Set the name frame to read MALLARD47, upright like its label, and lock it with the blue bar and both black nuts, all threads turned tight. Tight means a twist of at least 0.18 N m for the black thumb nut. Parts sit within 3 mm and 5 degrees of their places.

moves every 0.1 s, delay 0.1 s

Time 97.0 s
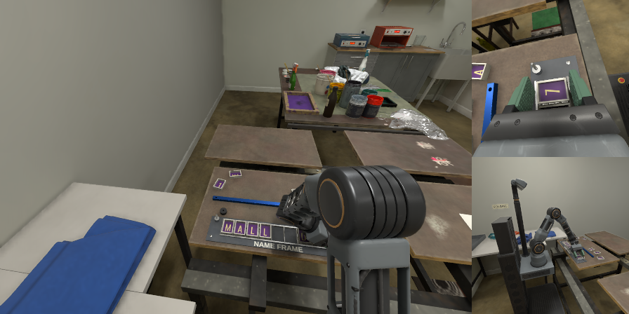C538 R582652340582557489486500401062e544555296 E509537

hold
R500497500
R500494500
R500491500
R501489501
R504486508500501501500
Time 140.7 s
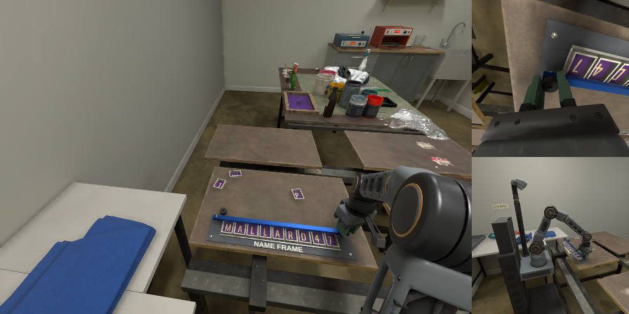C538 R591650345501600500400501494026e561549284 E509537

R499502499500557501500
R499502499500557501500
R499502499500557501500
R499502500500556501500
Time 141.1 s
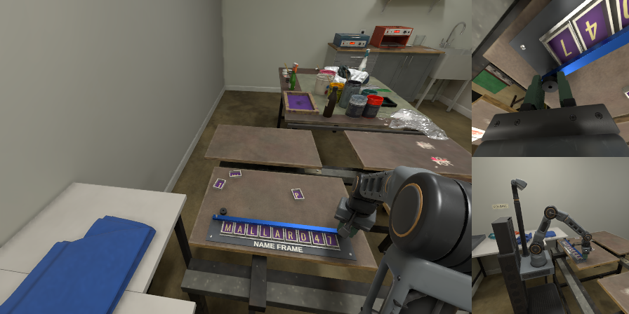C538 R591650345501600500429501570026e561550284 E509537

R499502500500556500500
R499502500500557500500
R499502500500557500500
R499502500500557500500
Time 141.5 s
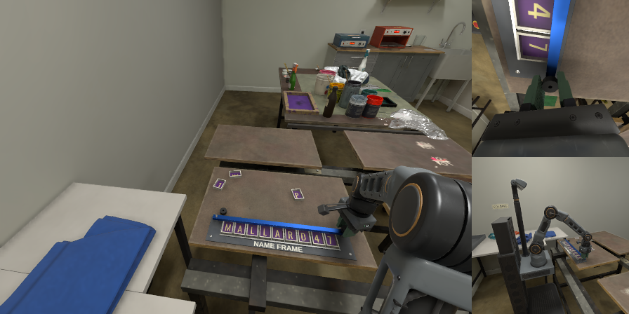C538 R591650345500600500504500600026e561550284 E509537

R499502500500557500500
R499502500500557500500
R499502500500556500500
R499502500500556500500
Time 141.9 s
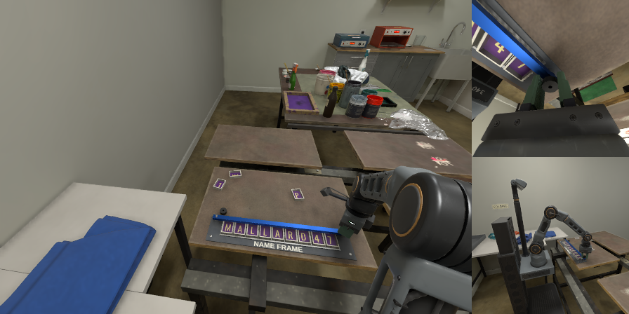C538 R591650345500600500576500564026e561550284 E509537

R499502501500557500500
R499502501500557500500
R499502501500553500500
R499502501500534500500
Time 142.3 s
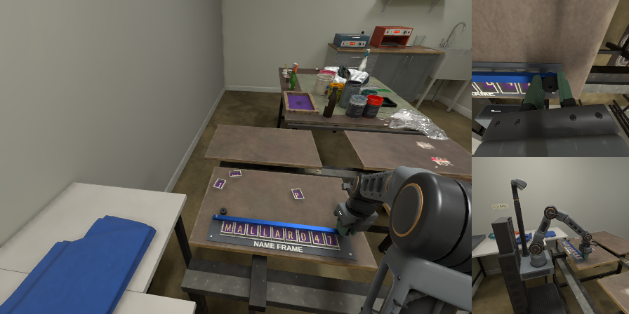C538 R591650345500600500599500489026e561550284 E509537

hold
hold
hold
R499502501500501500510
hold
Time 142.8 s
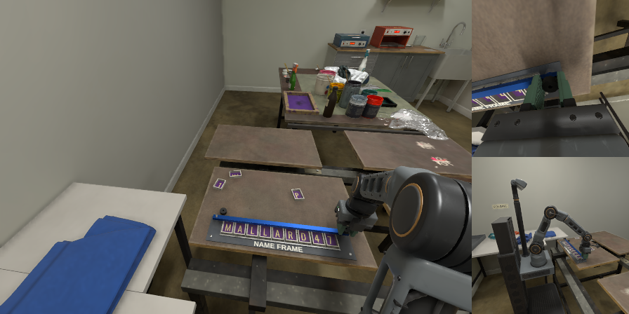C538 R591650345500600500597500478026e561550284 E509537

R499502501500500500500
hold
hold
hold
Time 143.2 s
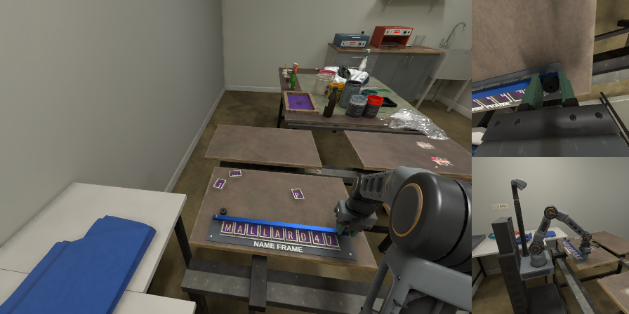C538 R591650345500600500597500477036e561550284 E509537

R501499500500488500500
R501499500500465500500
R500500500500450500500
R500500500500445500500
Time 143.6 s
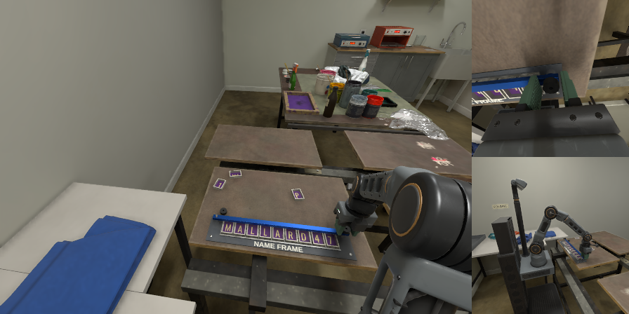C538 R591650345500600500599500511036e561550284 E509537

R500500500500444500500
R500499500500444500500
R500499500500444500500
R500499500500444500500
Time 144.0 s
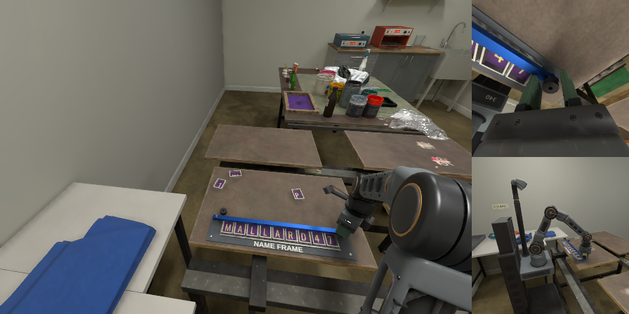C538 R591650345501600500559500581036e561550284 E509537

R500500500500444501500
R500500500500444501500
R500500500500444500500
R500499500501444500500
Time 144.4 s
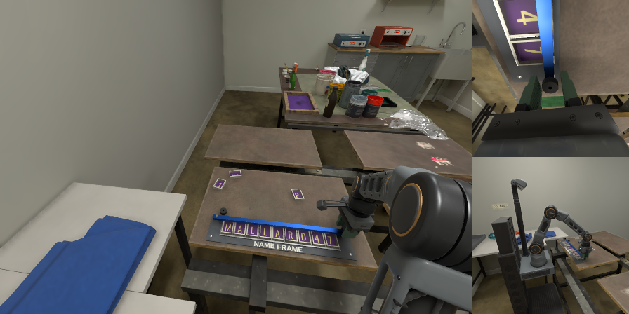C538 R591650345500600500480500598036e561550284 E509537

R500499500500444500500
R500500500500444500500
R500500500500444500500
R500500499500444500500
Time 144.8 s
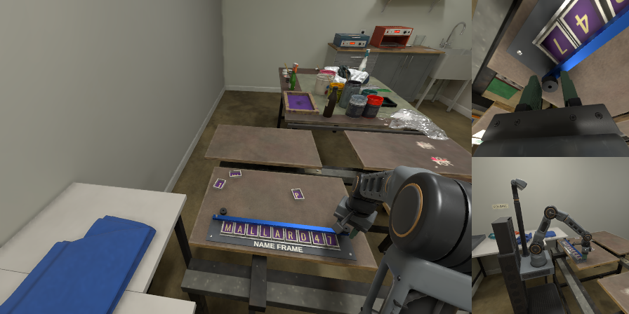C538 R591650345500600500414500551036e561549284 E509537

R500499500500444500500
R500499500500444500500
R500499500500444500500
R500500500500444500500
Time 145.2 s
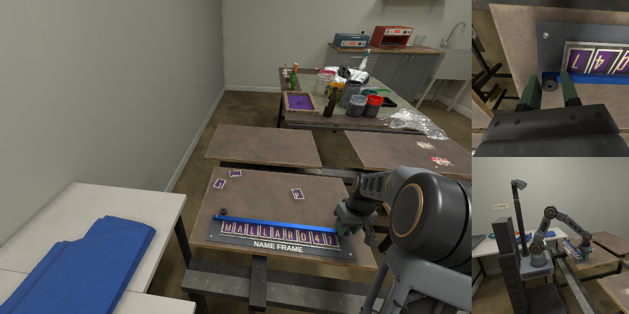C538 R591649345500600500405500470036e561549283 E509537

R500500500500444500500
R500500500500444500500
R500499500500444500500
R500499500500444500500
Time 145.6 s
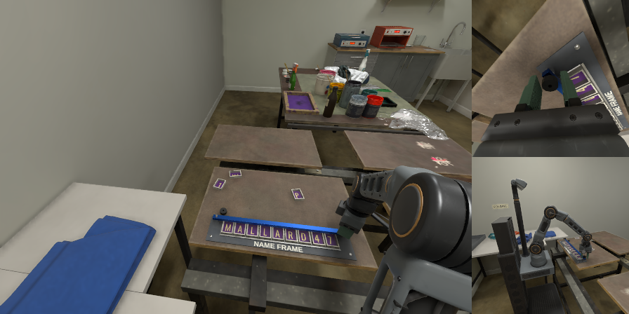C538 R591649345500600500458500409036e561549283 E509537

R500499500500444500500
R500500500500444500500
R500500500500444500500
R500500500500444501500
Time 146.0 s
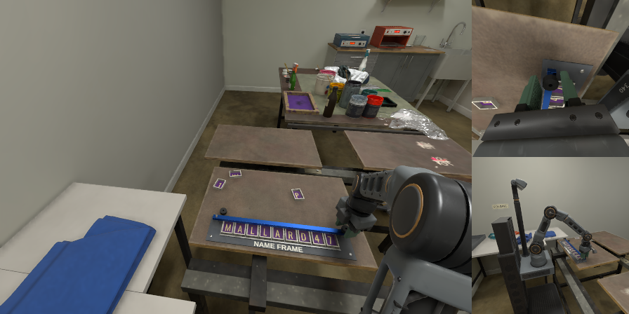C538 R591649345501600500539500408036e561549283 E509537

R500499500500457501500
R500500500501479500500
R500500500
R500500500500500500500
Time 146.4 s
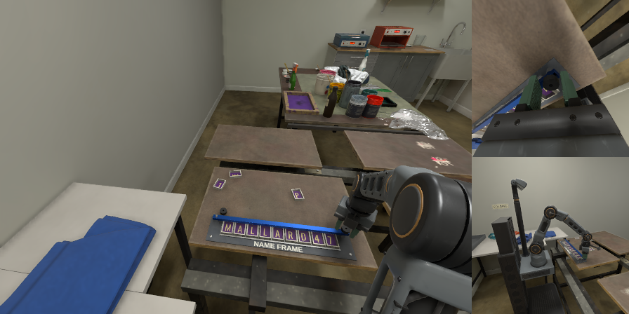C538 R591649345500600500579500438036e561549283 E509537

R500500500500500500494
R500500500500500500500
hold
hold
hold
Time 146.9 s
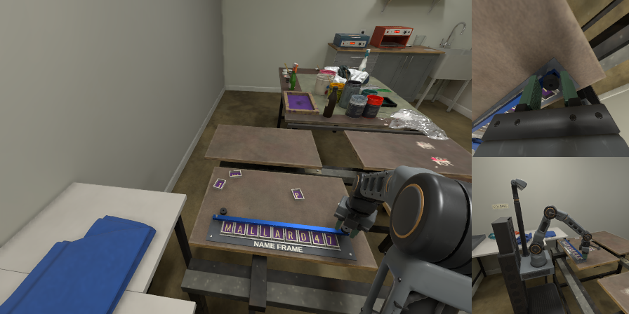C538 R591649345500600500578500438032e561549283 E509537

R500500500500500500494
hold
R500500500500500500494
hold
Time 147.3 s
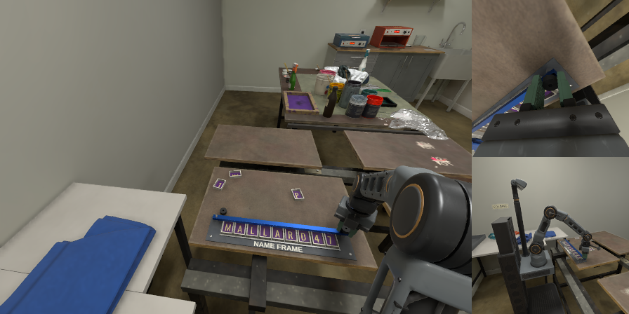C538 R591649345500600500578500438025e561549283 E509537

hold
R500500500500513500500
R500500500500535500500
R500500500500550500500
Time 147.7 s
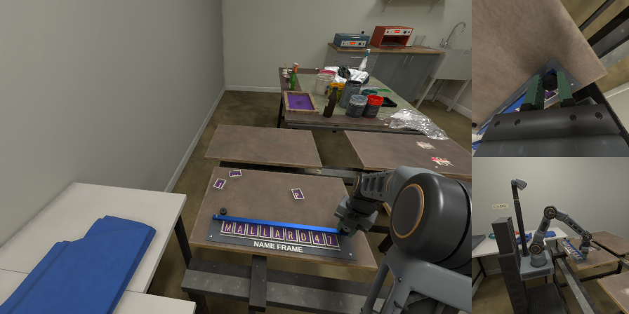C538 R591649345500600500562500421025e561549283 E509537

R500500500500555500500
R500500500500556500500
R500500500500556500500
R500500500500556500500
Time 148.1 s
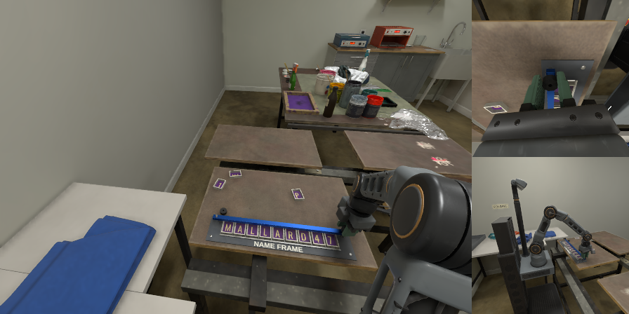C538 R591649345500600500484500401025e561549283 E509537

R500500500500556500500
R500500500500556500500
R500500500500556500500
R499500500500556501500
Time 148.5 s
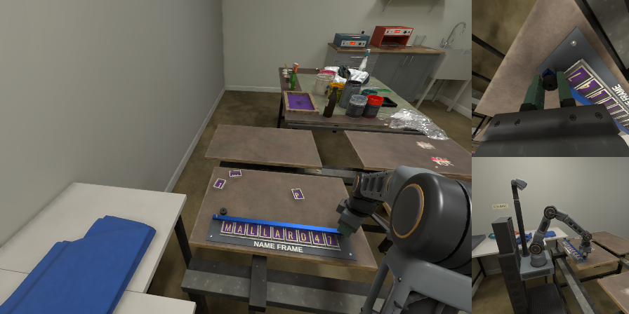C538 R591649345501600500416501446025e561549283 E509537

R499500500500556501500
R499500500500556501500
R499500500500556501500
R499500500500556501500
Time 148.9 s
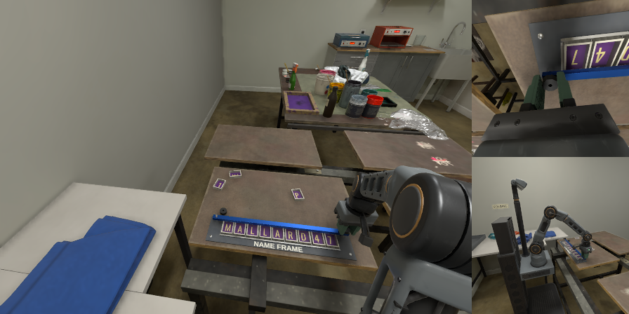C538 R591649345501600500403501526025e561549283 E509537

R499500500500556501500
R499500500500556501500
R499500500500556501500
R499500500500556500500
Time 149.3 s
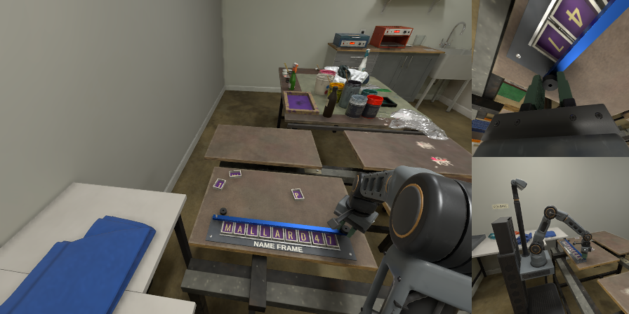C538 R591649345501600500454500589025e561549283 E509537

R499500500500556500500
R499500500500556500500
R499500500500556500500
R499500500500556500500
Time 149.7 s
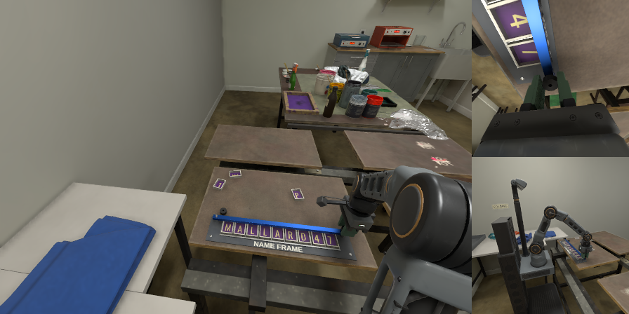C538 R591649345500600500535500594025e561549283 E509537

R499500500500556500500
R499500500500557500500
R499500500500556500500
R499500500500556500500
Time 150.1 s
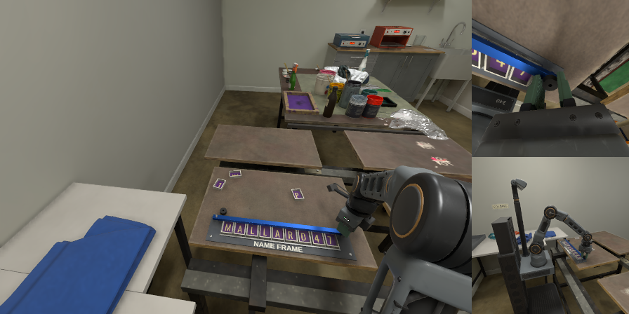C538 R591649345500600500593500537025e561549283 E509537

R499501501500556500500
R499500501500544500500
R499500501500522500500
hold
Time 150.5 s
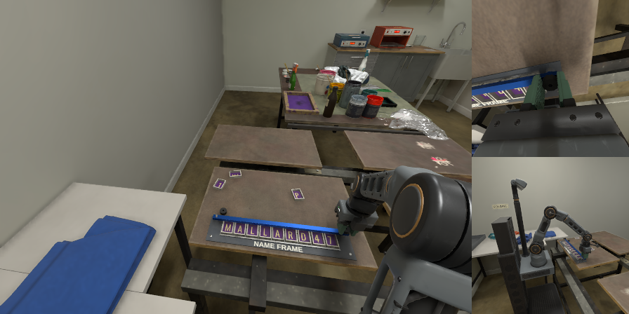C538 R591649345500600500597500478025e561549283 E509537

hold
R499500501500500500510
hold
R499500501500499500500
hold
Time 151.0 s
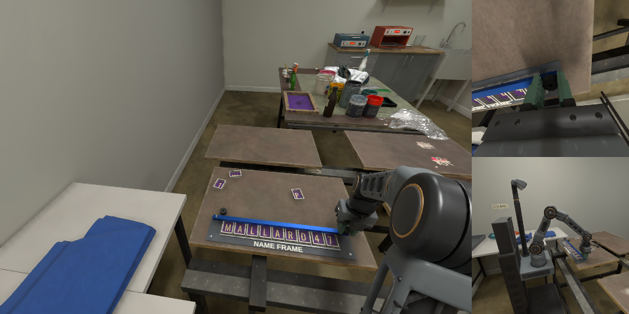C538 R591649345500600500597500477031e561549283 E509537

R500500500500496500500
R501500499500477500500
R500500500500456500500
R500500500500446500500
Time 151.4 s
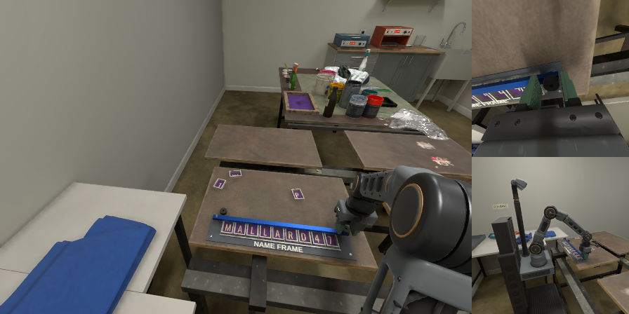C538 R591649345500600500600500500035e561549283 E509537

R500500500500444500500
R500500500500444500500
R500500500500444500500
R500500500500444500500
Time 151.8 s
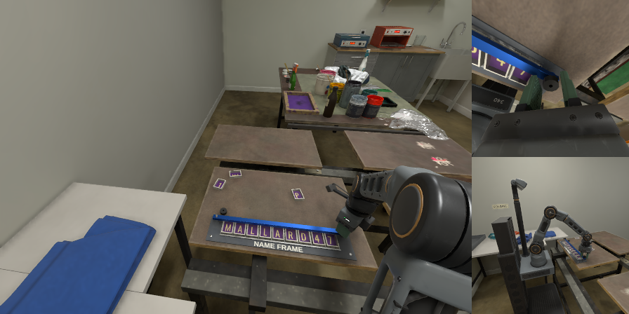C538 R591649345501600500567500574035e561549283 E509537

R500500500500444501500
R500500500500444501500
R500500500500444500500
R500500500500444500500
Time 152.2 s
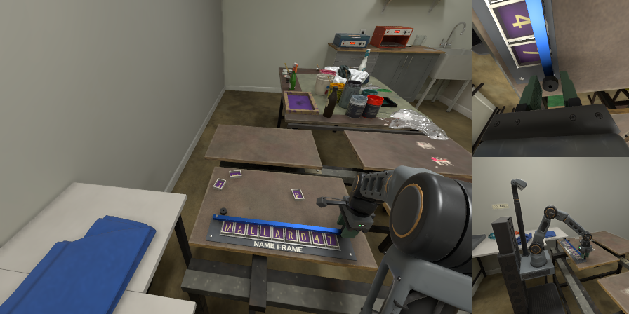C538 R591649345500600500490500600035e561549283 E509537

R500500500500444500500
R501500500500444500500
R500500500500444500500
R500500500500445500500
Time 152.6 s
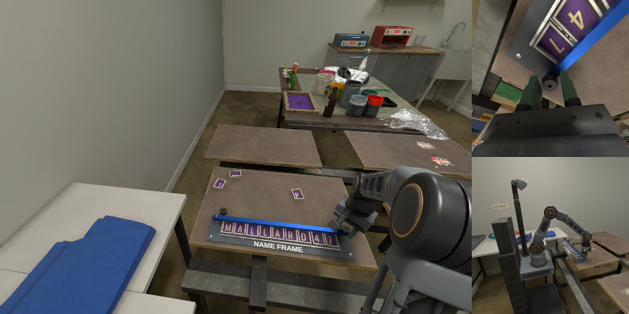C538 R591649345500600500414500551035e561549283 E509537

R500500500500444500500
R500500500500444500500
R500500500500444500500
R500500500500444500500
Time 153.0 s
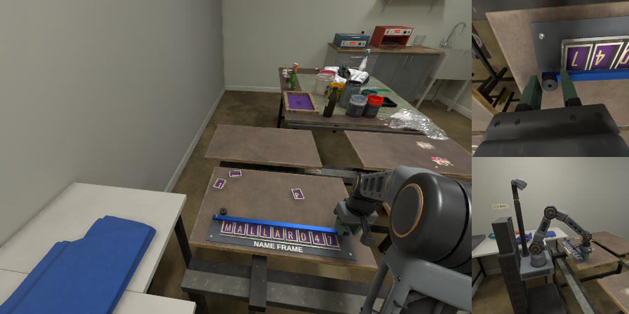C538 R591649345500600500402500480035e561549283 E509537

R500500500500444500500
R500500500500444500500
R500500500500444501500
R500500500500444501500
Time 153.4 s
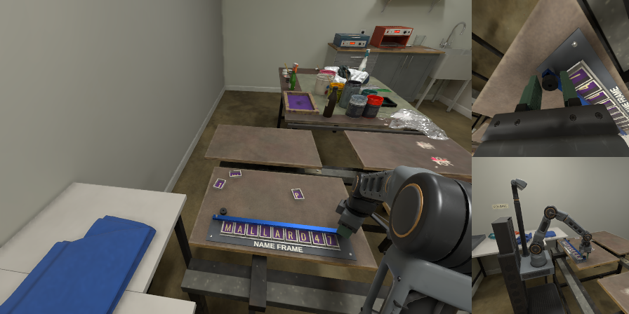C538 R591649345500600500449500414035e561549283 E509537

R500500500500444500500
R500500500501445500500
R500500500501445500500
R500500500500444500500
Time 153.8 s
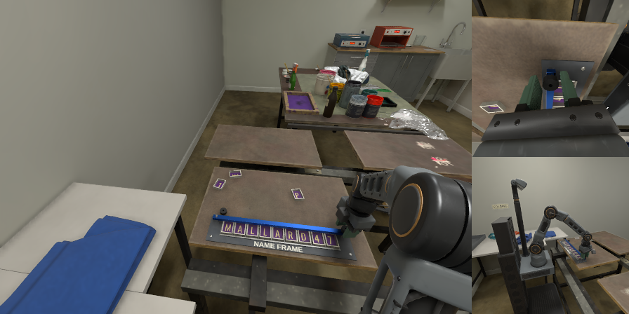C538 R591649345500600500529500404035e561549283 E509537

R500500500500447500500
R500500500500467500500
R500500500500488500500
R500500500
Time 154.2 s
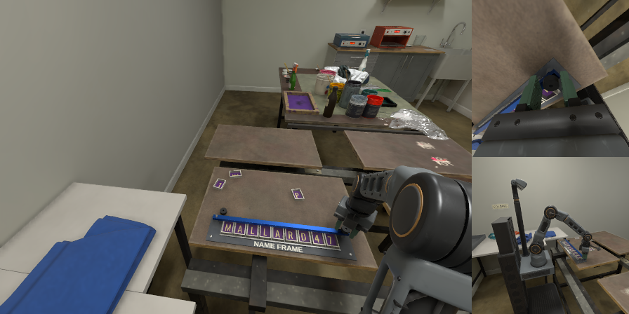C538 R591649345500600500578500438035e561549283 E509537

R500500500500500500494
hold
hold
hold
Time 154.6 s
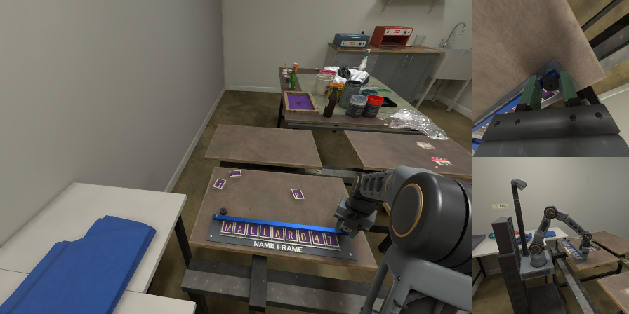C538 R591649345500600500579500438029e561549283 E509537

R500500500500501500494
hold
R500500500500500500494
hold
R500500500500504500500
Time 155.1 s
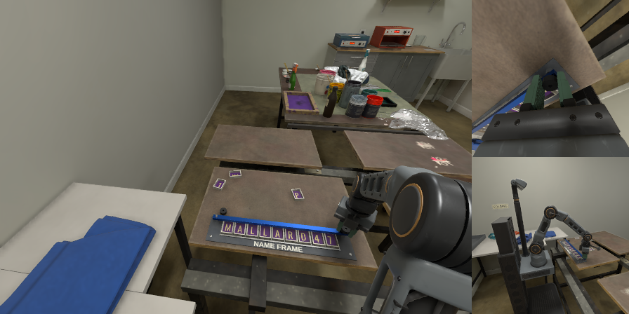C538 R591649345500600500578500438025e561549283 E509537

R500500500500523500500
R500500500500544500500
R500500500500554500500
R500500500500556500500
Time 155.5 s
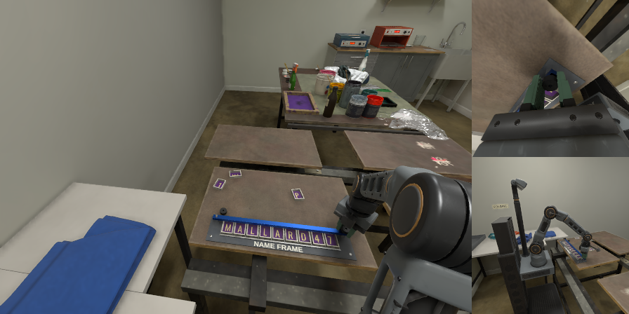C538 R591649345500600500544500410025e561549283 E509537

R500500500500556500500
R500500500500556500500
R500500500500556500500
R500500500500556500500
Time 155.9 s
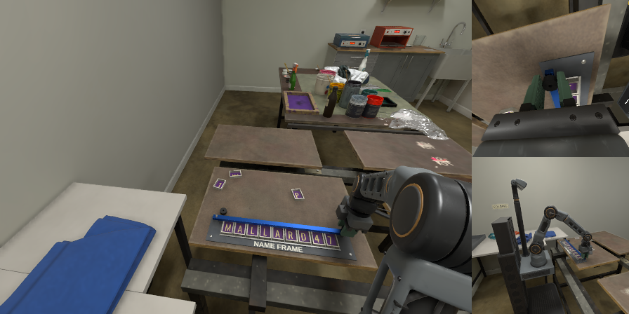C538 R591649345500600500463500407025e561549283 E509537

R499500500500556500500
R499500500500555500500
R499500500499556500500
R499500500499556500500
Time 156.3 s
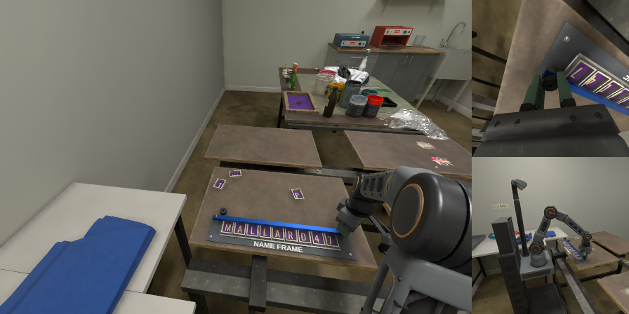C538 R591650345500600500407500464025e561549283 E509537

R499500500500556500500
R499500500500556500500
R499500500500556500500
R499500500500556500500
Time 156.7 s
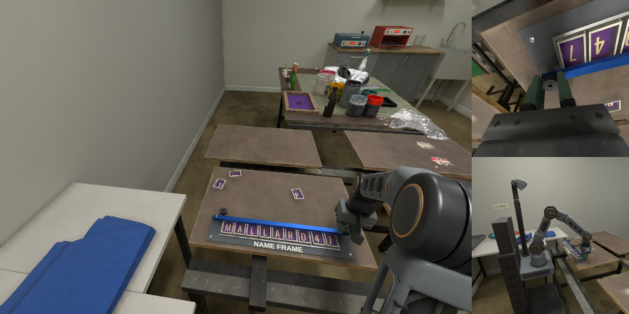C538 R591650345500600500411500545025e561549283 E509537

R499500500500556500500
R499500500500556501500
R499500500500556501500
R499500500500556501500
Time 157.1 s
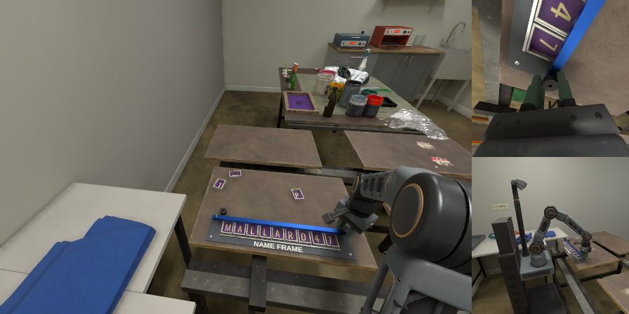C538 R591650345501600500473500596025e561549283 E509537

R499500500500556501500
R499500500500556501500
R499500500500556500500
R499500500500557500500
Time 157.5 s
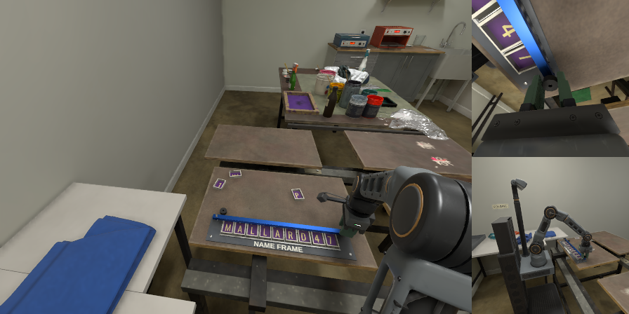C538 R591650345501600500553500585025e561549283 E509537

R499500500500557500500
R499500500500556500500
R499500500500557500500
R499500500500554500500
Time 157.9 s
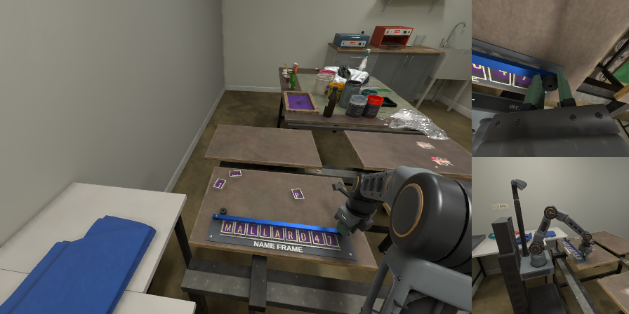C538 R591650345500600500598500518025e561549283 E509537

R499500500500534500500
R499500500500514500500
hold
R499500500500502500494
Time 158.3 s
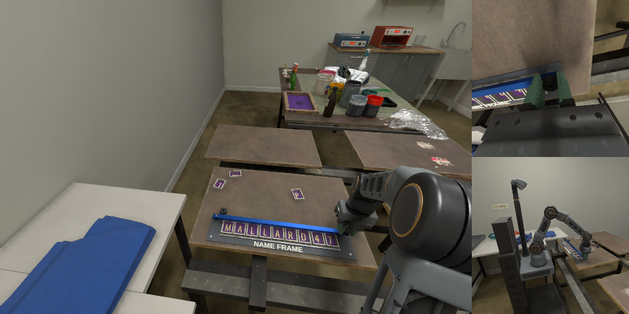C538 R591650345500600500598500479024e561550284 E509537

R499500500500501500513
hold
hold
hold
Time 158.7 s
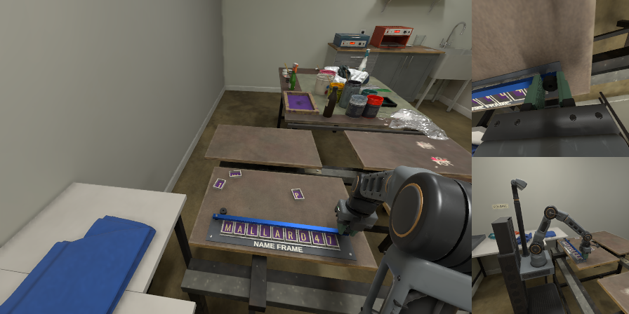C538 R591650345500600500597500478037e561549284 E509537

hold
hold
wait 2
R500499500500478500500
R500499500500455500500
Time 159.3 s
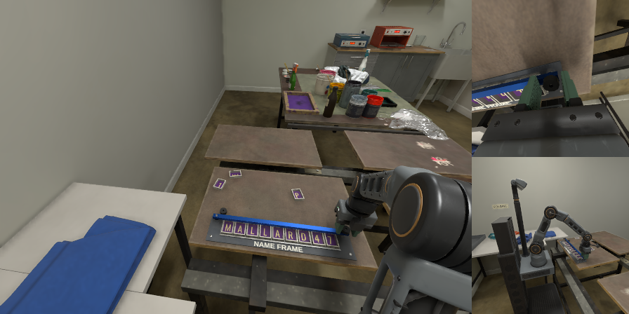C538 R591650345500600500599500490037e561549283 E509537

R500499500500446500500
R500499500500446500500
R500498500500446500500
R500498500500446501500
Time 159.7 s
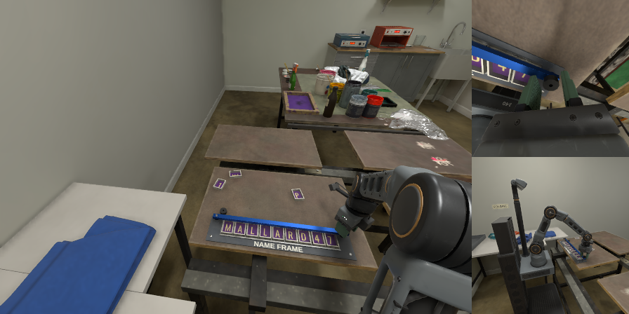C538 R591649345501600500576500565037e561549283 E509537

R500498500500446501500
R500499500500446500500
R500499500501446500500
R500498500500446500500
